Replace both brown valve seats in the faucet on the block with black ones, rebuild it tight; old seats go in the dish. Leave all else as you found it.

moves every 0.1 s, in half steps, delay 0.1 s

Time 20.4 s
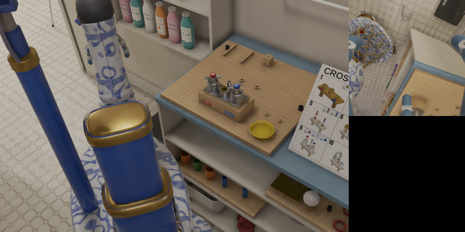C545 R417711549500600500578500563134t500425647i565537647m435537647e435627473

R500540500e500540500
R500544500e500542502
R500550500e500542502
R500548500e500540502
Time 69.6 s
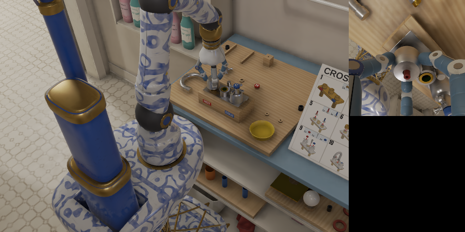C545 R509730526500600500588500453039t500473646i523514646m475514646e473619470

R511412497
R527420495
R552454489
R577496483
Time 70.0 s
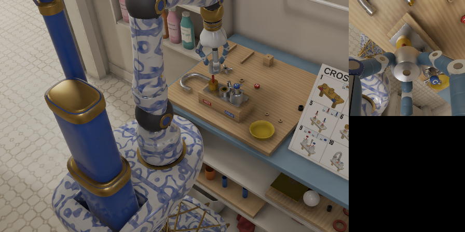C545 R514712525500600500588500453039t500473646i523513646m476515646e469619465

R592534480m515488493
R596560478
R596578478i486493494m514487493
R590586478e581530531
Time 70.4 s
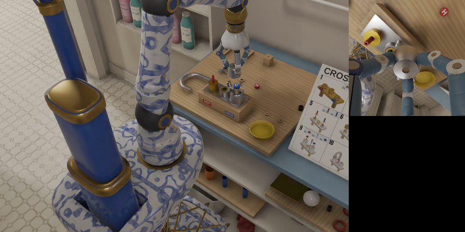C545 R534721520499600500588501453038t500472646i522512646m476516646e483622473

R580592480e583534527
R570596482
R548590488
R525578494m514486493
